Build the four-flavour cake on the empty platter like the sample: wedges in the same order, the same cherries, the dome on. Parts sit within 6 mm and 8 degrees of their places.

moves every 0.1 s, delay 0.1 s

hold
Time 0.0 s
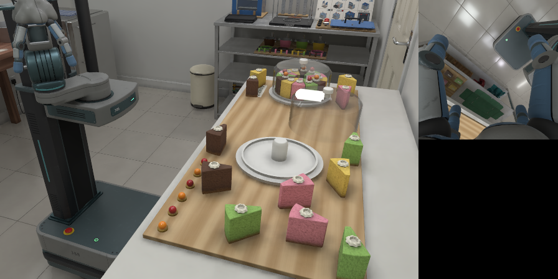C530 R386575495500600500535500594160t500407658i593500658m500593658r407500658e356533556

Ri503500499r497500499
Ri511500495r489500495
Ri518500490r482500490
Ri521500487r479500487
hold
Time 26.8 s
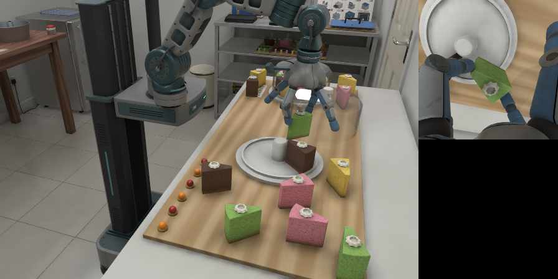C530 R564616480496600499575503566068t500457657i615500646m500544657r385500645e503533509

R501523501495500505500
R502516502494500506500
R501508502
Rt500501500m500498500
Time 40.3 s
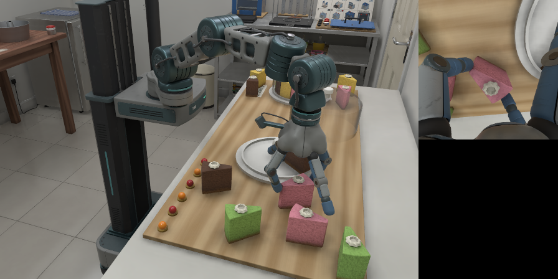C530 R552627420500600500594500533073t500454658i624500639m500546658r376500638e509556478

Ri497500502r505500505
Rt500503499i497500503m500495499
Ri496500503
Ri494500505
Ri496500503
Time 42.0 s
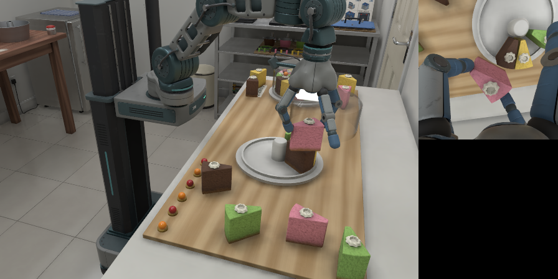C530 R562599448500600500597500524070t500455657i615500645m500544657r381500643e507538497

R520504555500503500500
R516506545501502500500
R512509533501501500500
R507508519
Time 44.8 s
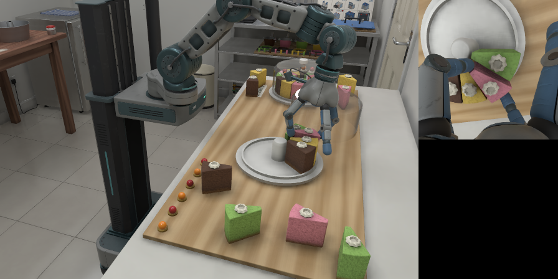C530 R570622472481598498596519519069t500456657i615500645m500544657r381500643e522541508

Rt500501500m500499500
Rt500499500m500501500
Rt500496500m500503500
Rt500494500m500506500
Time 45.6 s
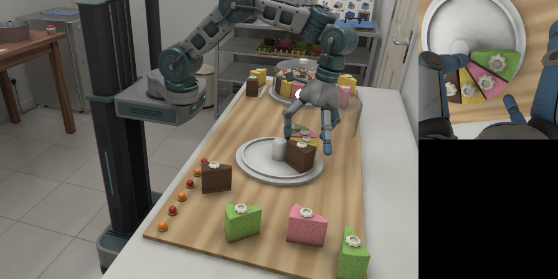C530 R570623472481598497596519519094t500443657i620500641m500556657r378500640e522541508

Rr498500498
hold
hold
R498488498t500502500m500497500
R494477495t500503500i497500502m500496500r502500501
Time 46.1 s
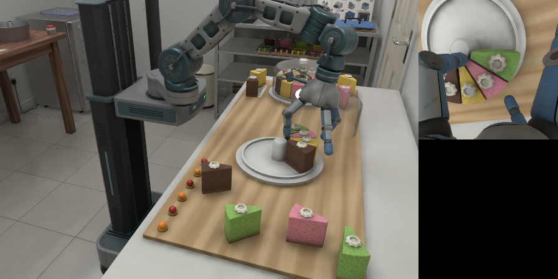C530 R570622472481598497596519519095t500443657i624500638m500557657r377500639e522541508

R482473489500501499500t500501500i499500500m500498500r500500499
R467477481500503498500t500503500i497500502m500496500r502500501
R449483472500505496500i501500499r499500499
R439489467500505495500t500503500i500500501m500496500r500500501e438484484
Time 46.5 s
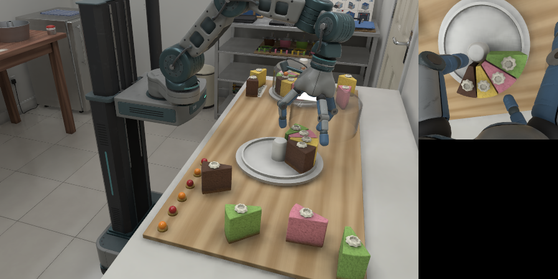C530 R560612466483599497597517516089t500445657i622500640m500553657r378500639e511534506

R435494465500506494500t500501500i501500499m500501500r498500499
R435498465501507493500i502500499
R435501465501507493500
R435502465501507494500
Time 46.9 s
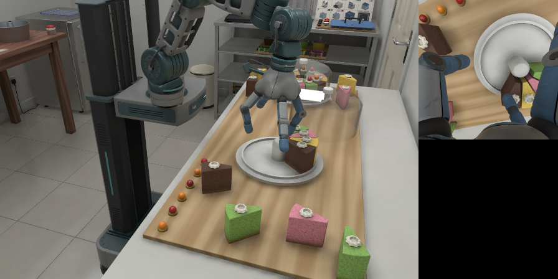C530 R534610452492600499599508508087t500447657i624500639m500553657r376500638e486529501

R440506467500506495500
R447510470500504496500
R461515479500503497500
R475517487
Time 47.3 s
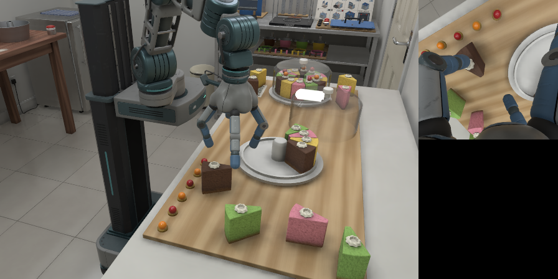C530 R510613438499600500600501500087t500447657i624500638m500553657r376500638e472529496

R489512494
hold
hold
hold
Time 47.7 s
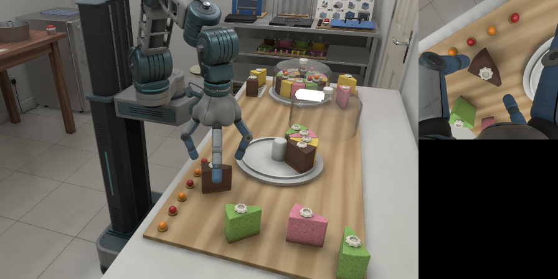C530 R506617436500600500600500499087t500447657i624500638m500553657r376500638e471529495

hold
R501510500500501500500
R501520499
R500523499500501500500
R500520500
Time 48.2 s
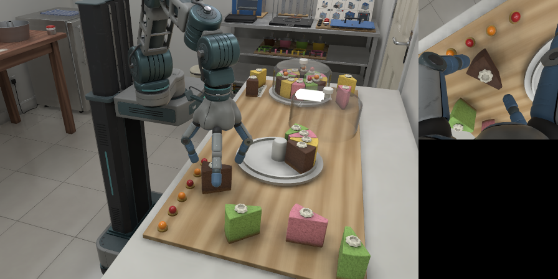C530 R506623436500600500600500498087t500447657i624500638m500553657r376500638e472531493

R500512500
hold
hold
Rt500505500m500495500
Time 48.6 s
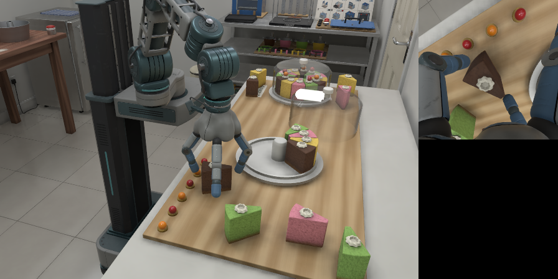C530 R506627436500600500600500498087t500447657i624500638m500553657r376500638e473531492

hold
Rt500505500m500495500
Rt500505500m500495500
Rt500505500m500495500
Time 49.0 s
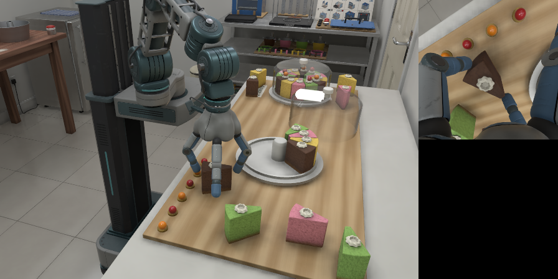C530 R506627436500600500600500498078t500452657i624500638m500549657r376500638e473531492

Rt500505500m500495500
Rt500501500m500498500
Rt500501499i498500502m500496499r502500502
Rt500503499i497500503m500495499r503500503
Ri496500503r504500503
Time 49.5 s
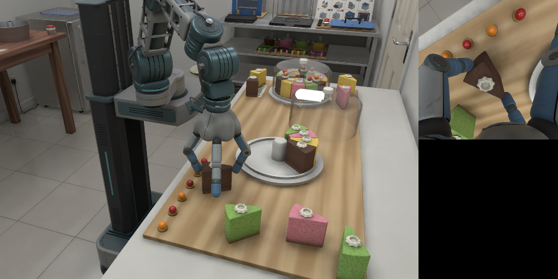C530 R506627436500600500600500498072t500455657i623500639m500546657r377500639e473531492

Ri497500503r503500503
hold
Ri495500504r505500504
Rt500502500i498500502r502500502
R500494501
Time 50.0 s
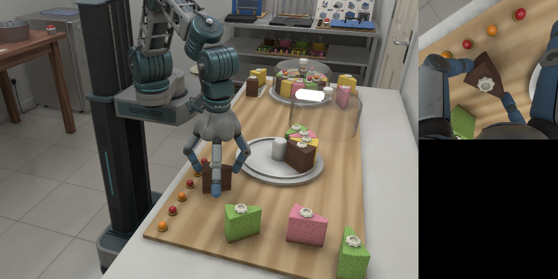C530 R506627436500600500600500498071t500456657i617500644m500546657r382500644e473531492

R500484501i499500500r501500501
R503472503500498500500i501500499r500500499
R507461507501496500500i500500499r499500499
R515457515501494500500i498500502r499500499e497493516
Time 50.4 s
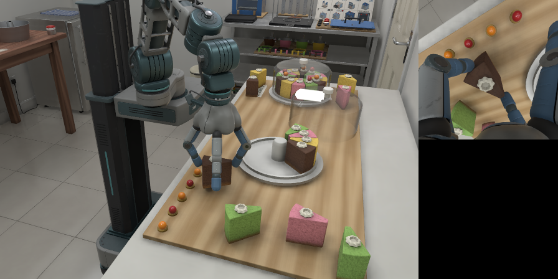C530 R507619437500600500600500500070t500456657i617500644m500545657r383500644e472529496

R522460524500493500500r503500502
R529469532500492500500
R535480538500491500500t500502500i500500499
R537489540501492500500i503500497r501500501
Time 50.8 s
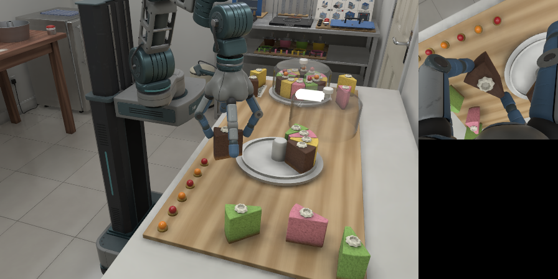C530 R517604447500600499600500510070t500456657i615500646m500545657r385500645e473526504

R535494538501493500500i502500498
R530497532501494500500t500503499i499500501m500496499
R523502525
R514504515
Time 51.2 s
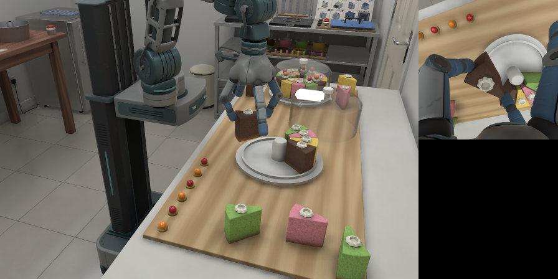C530 R531602463500600500598500520069t500457657i616500645m500545657r385500646e477525509

R506502506500499500500
R501500501
hold
hold
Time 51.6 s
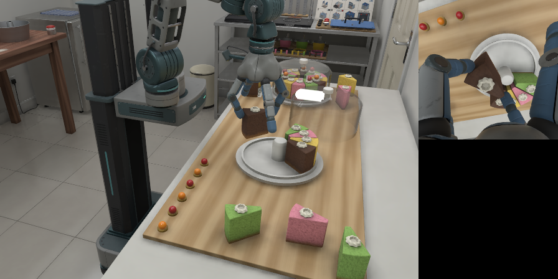C530 R533602465500600500598500520068t500457657i615500646m500544657r385500646e477525510

R501510500
R503521501
R504528501
R504529501499500499500
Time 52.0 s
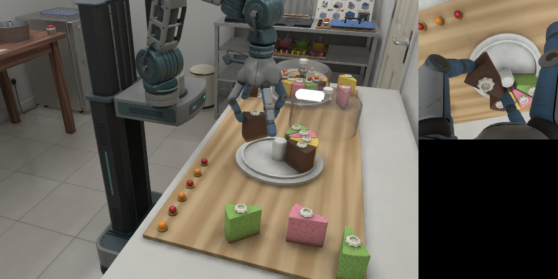C530 R534609465500600500598500520068t500457657i615500646m500544657r385500646e479525509

R503529501500500496500
R502528501500500494500
R499523500501500493500
R498516500502500492500
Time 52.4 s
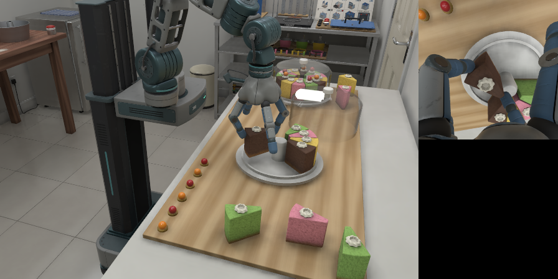C530 R535621465507600500598494520068t500457657i615500646m500544657r385500646e479526507

R497507500
R498502500t500501500m500498500
Rm500499500
Rt500499500m500501500
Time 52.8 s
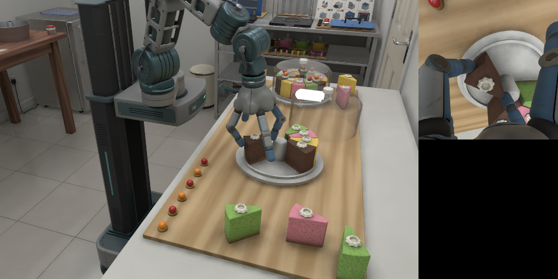C530 R534623465511599502597489520068t500457657i615500646m500544657r385500646e477526506

Rt500497500m500503500
Rt500494500m500505500
Rt500490500i504500497m500509500r496500497
Ri506500495r493500495
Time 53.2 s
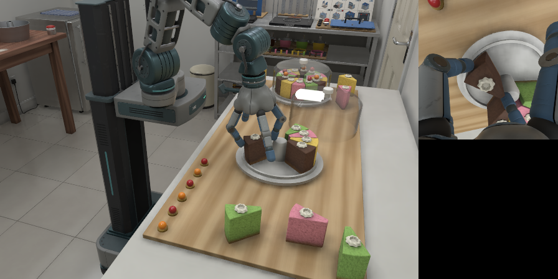C530 R534623465511599502597489520079t500451657i616500645m500549657r384500645e477526506

Ri507500494r493500494
Ri505500495r494500495
hold
Ri502500498
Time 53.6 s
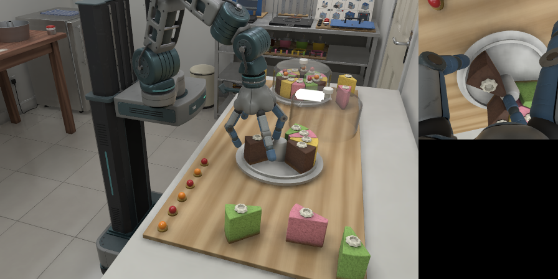C530 R534623465511599502597489520089t500446657i623500639m500554657r377500639e477526506

hold
Ri501500499r499500499
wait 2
R498492495m500499500
R496484488
R493484474499501500500e495504491
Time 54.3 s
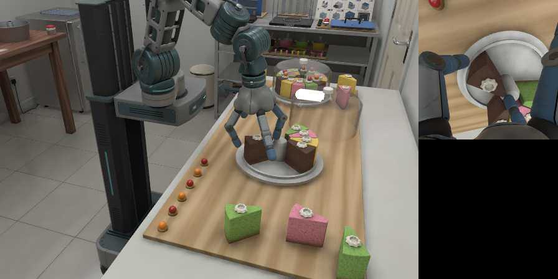C530 R533620463511599502597489520089t500446657i624500638m500554657r376500638e477526506

R491490461498501501500
R488496448497501502500
R488500440497501503500
R487501436496502503500
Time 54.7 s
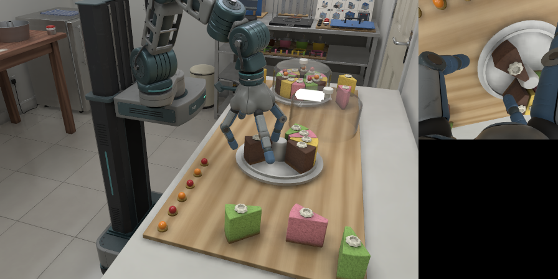C530 R529617443509600498598492519088t500446657i624500638m500554657r376500638e479530496

R486501434496502503500
R486499434495502503500
R487498436495502504500
R488498440496501503500
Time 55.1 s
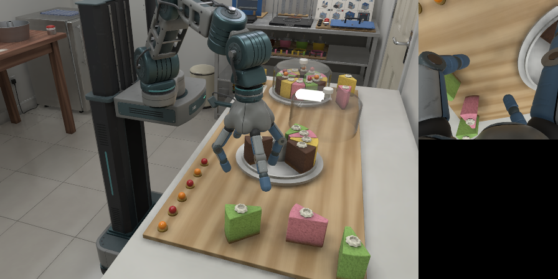C530 R524617419505600494598496517088t500446657i624500638m500554657r376500638e485541482

R490499446496501502500
R492501458
R495503470
R498502484
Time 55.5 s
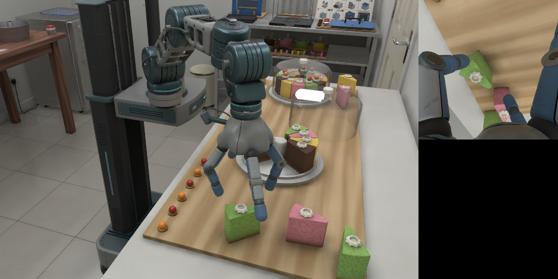C530 R519617398502600491599499516088t500446657i624500638m500554657r376500638e490554471

hold
hold
hold
hold
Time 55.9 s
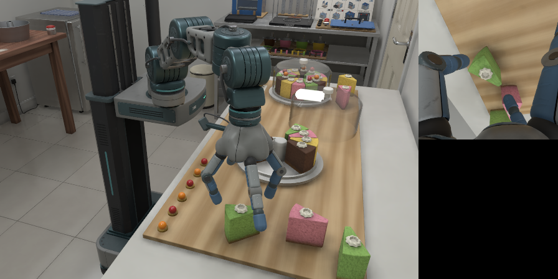C530 R519617396502599490599499516088t500446657i624500638m500554657r376500638e491556470

R500510499
R501520498
R501524497
R501520497
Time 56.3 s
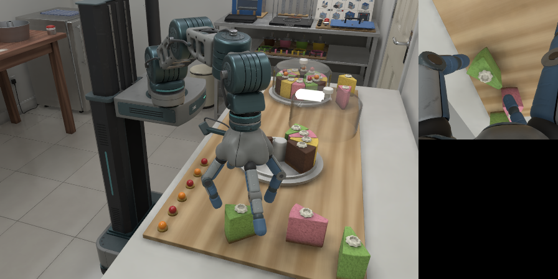C530 R520623396502599490599500516088t500446657i624500638m500554657r376500638e491557469

R500512499
hold
R500500500
Rt500505500m500495500
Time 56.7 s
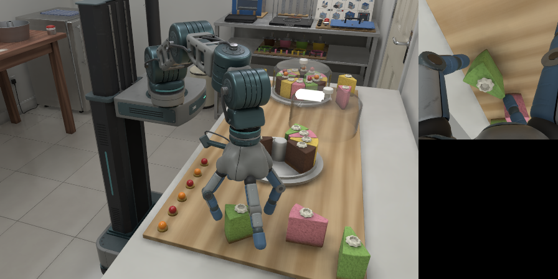C530 R520627395502599490599499516088t500446657i624500638m500554657r376500638e491558468

R500500500500500501500
Rm500495500
Rt500505500m500495500
Rm500495500
